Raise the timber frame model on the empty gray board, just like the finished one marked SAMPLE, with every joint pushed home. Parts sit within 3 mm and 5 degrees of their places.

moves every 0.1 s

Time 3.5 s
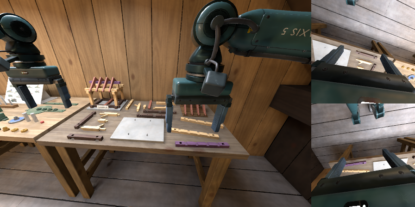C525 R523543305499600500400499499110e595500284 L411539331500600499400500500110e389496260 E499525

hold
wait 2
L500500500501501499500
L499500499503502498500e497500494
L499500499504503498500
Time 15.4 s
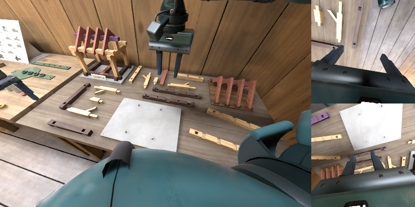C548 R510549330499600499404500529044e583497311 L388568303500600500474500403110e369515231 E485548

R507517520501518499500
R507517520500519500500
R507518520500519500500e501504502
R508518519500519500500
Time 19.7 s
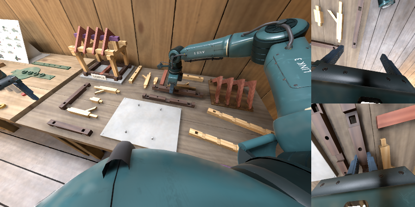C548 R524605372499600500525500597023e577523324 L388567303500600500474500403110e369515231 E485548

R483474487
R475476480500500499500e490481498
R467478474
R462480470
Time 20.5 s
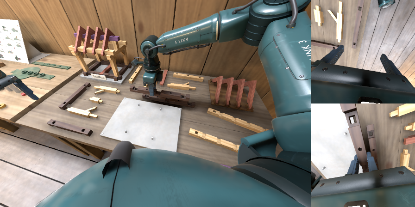C548 R494589348500600500525500597023e563510324 L388567303500600500474500403110e369515231 E485548

R470504475500500500500
R477509482
R486510490
R493508495
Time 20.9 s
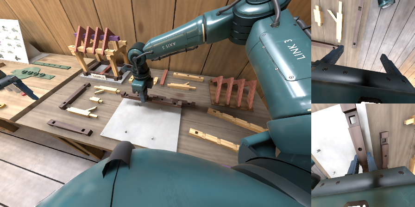C548 R485592341501600500525500597023e554510324 L388567303500600500474500403110e369515231 E485548

R498504498
hold
hold
R499507500500500501500
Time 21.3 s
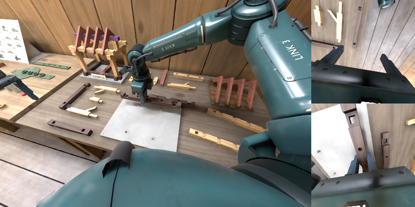C548 R485593341500600500525500597023e554510324 L388567303500600500474500403110e369515231 E485548

R497514500
R498517500
R499515500
R500512500
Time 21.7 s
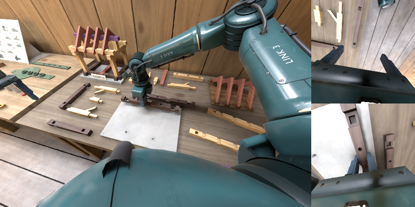C548 R484600341499600500526500597023e552514326 L388567303500600500474500403110e369515231 E485548

R500510500
R501508501
R502507501
R502505501
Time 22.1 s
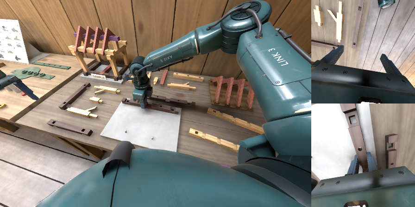C548 R484603341499600500525500597023e552516326 L388567303500600500474500403110e369515231 E485548

R502505501501500500500
R502504501
hold
hold
R501501501500500500515
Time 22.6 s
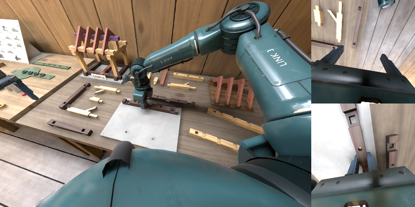C548 R484604341499600501525500597023e552516326 L388567303500600500474500403110e369515231 E485548

R501500500
R500499500
hold
hold
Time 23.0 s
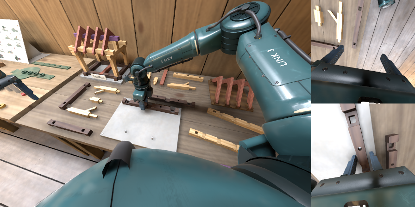C548 R484604341499600501525500597038e552516326 L388567303500600500474500403110e369515231 E485548

hold
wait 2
R500495500
R500488500
R501478500
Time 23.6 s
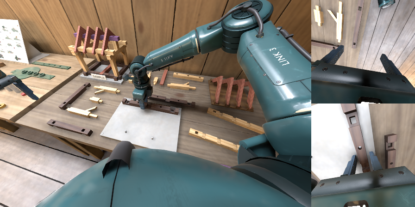C548 R484601341499600501525500597038e552515326 L388567303500600500474500403110e369515231 E485548

R502469500
R507469504
R514475509500500500506
R525483515e521491496
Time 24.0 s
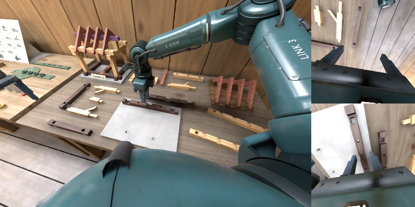C548 R488589343499600501525499597044e558509324 L388567303500600500474500403110e369515231 E485548

R533489520499501499500
R538497523
R538505524
R532512520
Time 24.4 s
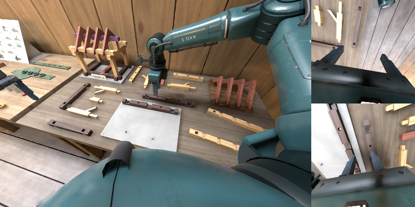C548 R503588352500600500526500597044e569510323 L388567303500600500474500403110e369515231 E485548

R523516514
R513515508
R506512503
R502506501
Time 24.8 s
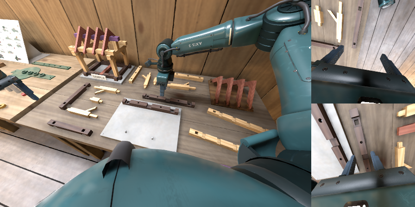C548 R510593356500600500526500597044e573514323 L388567303500600500474500403110e369515231 E485548

hold
hold
hold
R500507500
R500515500
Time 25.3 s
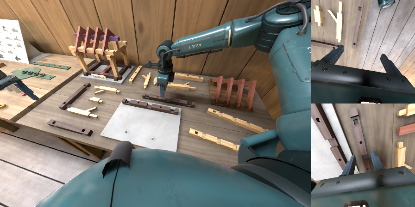C548 R510595356500600500526500597044e573514323 L388567303500600500474500403110e369515231 E485548

R500525500
R499529500499500500500e492511505
R499527500
R500519500500500500460
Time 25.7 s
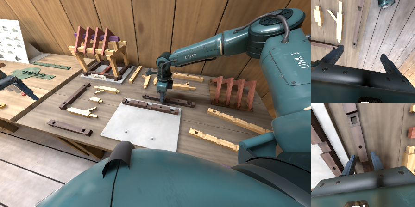C548 R510605356500600499526501597044e570519325 L388567303500600500474500403110e369515231 E485548

R500510500501500500460
R500504500500500500460
R500501500500500500464
hold
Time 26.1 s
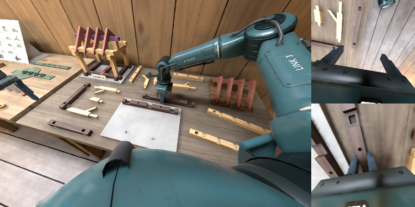C548 R510609356500600499526500597024e570521326 L388567303500600500474500403110e369515231 E485548

hold
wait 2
R500495500
R500488499
R498475497
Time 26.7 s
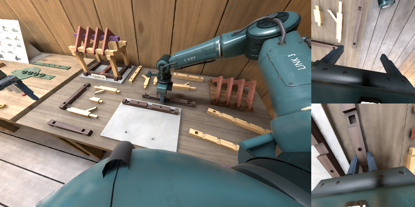C548 R510607356500600500526500597023e571519325 L388567303500600500474500403110e369515231 E485548

R495465493
R489462484
R483466473
R477473464
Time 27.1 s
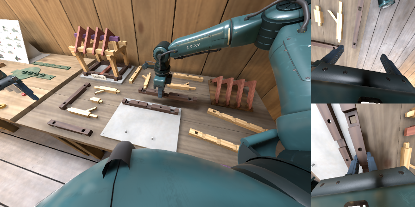C548 R505592349500600500526500597023e571511323 L388567303500600500474500403110e369515231 E485548

R473479458e484479495
R471486456
R470491455
R470496454500500500500
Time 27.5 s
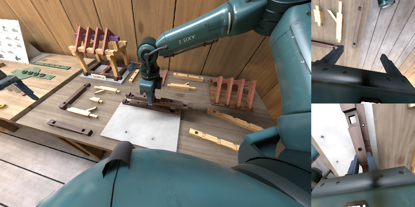C548 R493585330500600500526500597023e563504321 L388567303500600500474500403110e369515231 E485548

R470500453
R470504453500499500500
R471508456
R476513463e464498495
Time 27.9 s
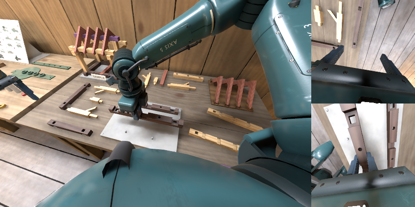C548 R481586312501600500525500597023e548501320 L388567303500600500474500403110e369515231 E485548

R483515473500500500500
R490513484
R494511492
R498506497
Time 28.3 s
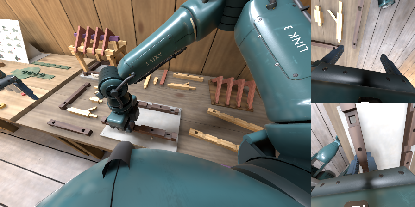C548 R475592302501600500525499597023e539501319 L388567303500600500474500403110e369515231 E485548

R500502499
hold
hold
R500508501
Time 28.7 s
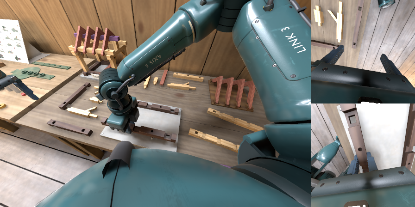C548 R474593302500600500525500597023e538502319 L388567303500600500474500403110e369515231 E485548

R499516500
R499517500
R500515500
R500513500
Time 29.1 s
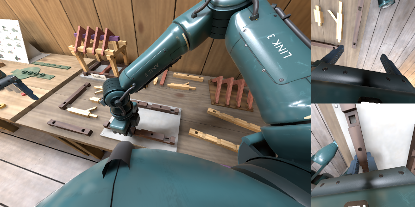C548 R474600302501600500525500597023e536505320 L388567303500600500474500403110e369515231 E485548

R500511500
R502508501
R503506501
R502505501
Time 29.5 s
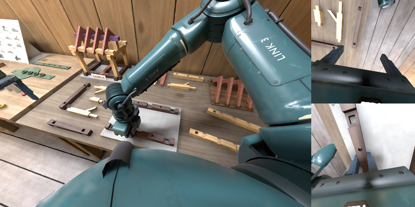C548 R475604302500600500525500597023e535507321 L388567303500600500474500403110e369515231 E485548

R502506501
hold
hold
R502502501500500500515
R501501500
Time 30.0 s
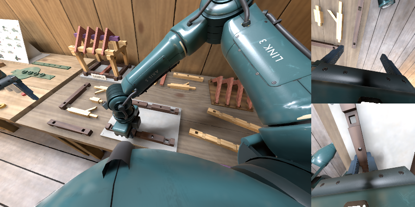C548 R475604302500600500525500597024e535508321 L388567303500600500474500403110e369515231 E485548

hold
hold
hold
hold
hold
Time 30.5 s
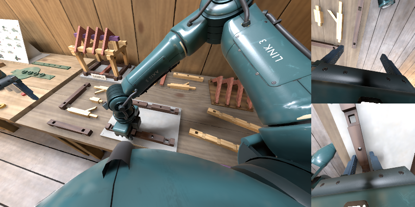C548 R475605302500600500525500597038e535508321 L388567303500600500474500403110e369515231 E485548

R500494500 L502504502500500499460
R500488500 L505509504499500497460
R500479500 L510518508499500495460
R500471502500499500500 L514527512498500493500e500509516
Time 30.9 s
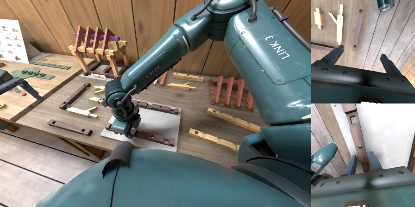C548 R475599302500600500525500597038e537505320 L390571305505600499474500403110e369516233 E485548

R503472509502494499500 L517533514498500491500
R507477518503489498506 L518536514498500490460
R511481527504485498500 L518537510498500490460
R514484534505483498500 L515533507498499491460
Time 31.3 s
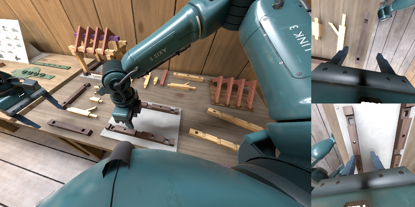C548 R477589309501600504511496599044e544501320 L398587310519598494474500404080e370521241 E485548

R515486537505483497500 L510523504499499494464
R514488537505483497500e517497500 L505513501500500497500
R515489538504483496500e516498500 L502506500500500498500
R515489538504483496500e516500501
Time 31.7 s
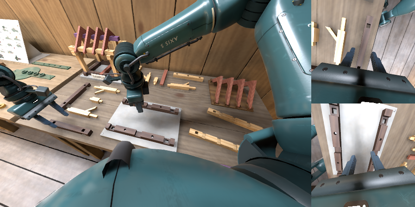C548 R483584323503599511488489599044e552500320 L401594311525597493474500403048e370524244 E485548

R515491538505483496500
R515492538505483496500
R515492539505482495500
R515492539504483495500
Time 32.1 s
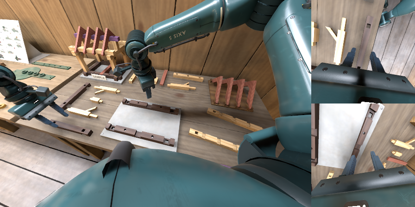C548 R491579342506598520459484590044e559502321 L401594311525597493475500403044e370524244 E485548

R515492538504483495500
R516493539504483494500
R515494539504483494500
R515494539504483494500
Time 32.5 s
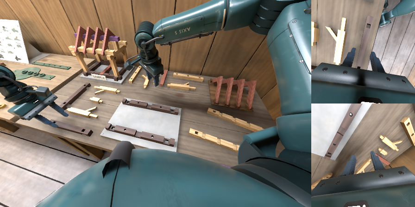C548 R497576359507596527436483575044e563504321 L401594311525597493475500403044e370524244 E485548

R516495539504483493500e503502500
R516495539505483493500
R514495539504483493500
R515497539504484492500
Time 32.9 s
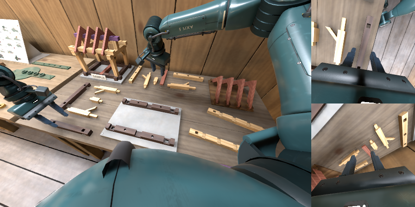C548 R504574376509593535418487555044e564505322 L401594311525597493475500403044e370524244 E485548

R515499539504484492500
R515500538504484492500
R514503535503485492500
R511506529503488493500
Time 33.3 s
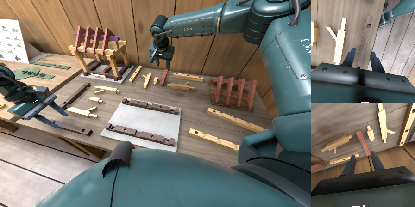C548 R511574393511590542406495534044e563510324 L401594311525597493475500403044e370524244 E485548

R507507520503491495500
R504507511502494496500
R502504504
hold
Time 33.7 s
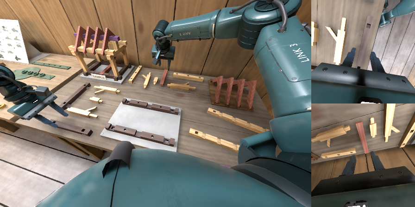C548 R513577398512588545403500525044e562513325 L401594311525597493475500403044e370524244 E485548

R500500500
hold
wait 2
L501500499
hold
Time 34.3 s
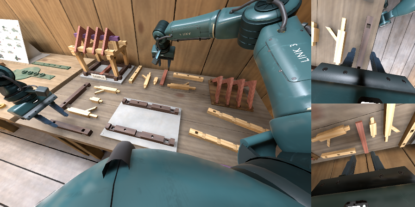C548 R513577399512588545403500525044e562513325 L401594311525597493474500403044e370524244 E485548

hold
hold
L498498505
L495496511
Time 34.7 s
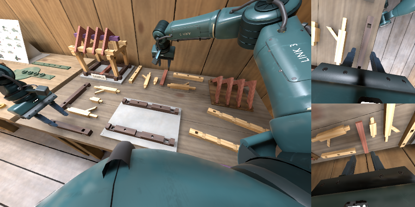C548 R513577399512588545403500525044e562513325 L400593313525597493475500403044e370523244 E485548

L489494523500501500500
L484492534
L482492539500501500500e515496534
L484495538
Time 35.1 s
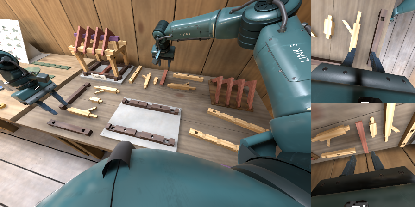C548 R513577399512588545403500525044e562513325 L395590325525596493473500404044e374523255 E485548

L488502532501501501500
L493508523
L496509513
L498507507
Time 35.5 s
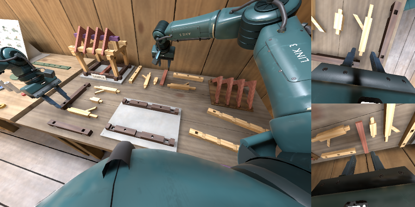C548 R513577399512588545403500525044e562513325 L391593335525597493472500404044e380525265 E485548

L499504503500500500500
hold
hold
hold
L502499495
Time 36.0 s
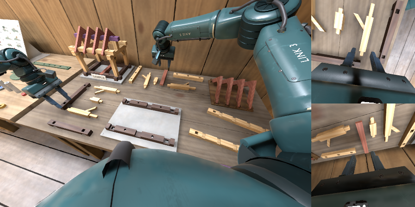C548 R513577399512588545403500525044e562513325 L391594336525597493472500404044e380526266 E485548

L504497489
L507494477
L511492467
L514493461500499500500e484490464
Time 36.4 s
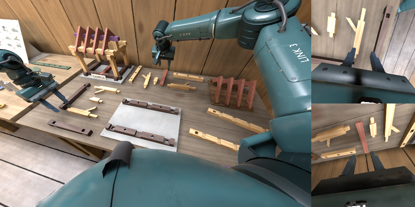C548 R513577399512588545403500525044e562513325 L393592329525597493472500404044e375523257 E485548

L516496460e486494465
L514502467
L511507476
L508509485
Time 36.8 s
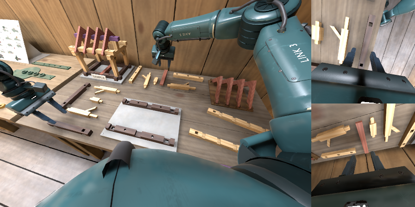C548 R513577399512588545403500525044e562513325 L400592313524597494473501404044e370523245 E485548

L505507493
L502505497
hold
hold
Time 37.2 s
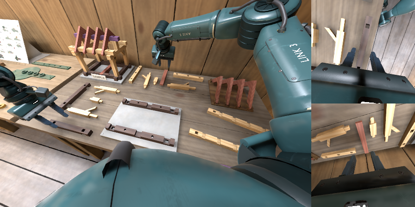C548 R513577399512588545403500525044e562513325 L401594311525597493473500404044e370524243 E485548

hold
L500500501500499500500
hold
L499500501
hold
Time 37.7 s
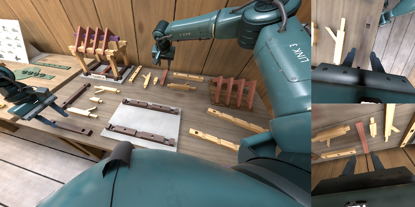C548 R513577399512588545403500525044e562513325 L401594311525597494474500403044e370524243 E485548

hold
hold
L502504500
L503510499
L504516498
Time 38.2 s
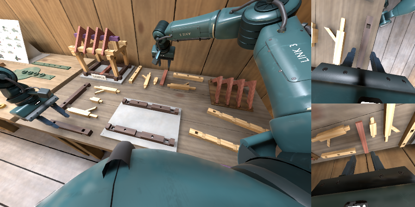C548 R513577399512588545403500525044e562513325 L402596311525597493474500403044e370524244 E485548

L506520498
L506522498
L506521499
L505518498
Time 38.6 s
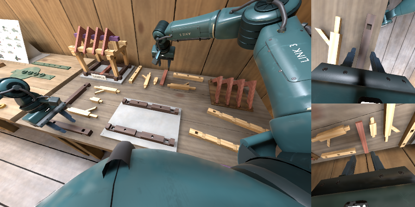C548 R513577399512588545403500525044e562513325 L404605310525597493474500403044e370527246 E485548

L503513499500499499460
L501507500500499500460
L501503500500500500460
hold
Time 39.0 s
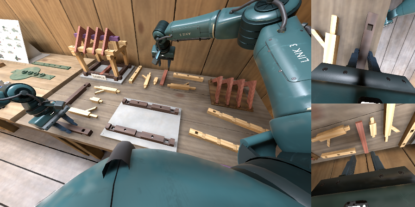C548 R513577399512588545403500525044e562513325 L405609310525597494475500403024e370528246 E485548

hold
hold
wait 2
L500495500e501495501
L500489500
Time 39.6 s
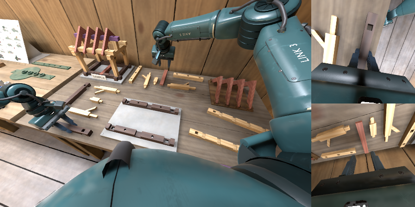C548 R513577399512588545403500525044e562513325 L405608310525597493475500403023e370528246 E485548

L503479500500496501500
L508472500499492502500
L518470501499489503500
L529471502500486503500
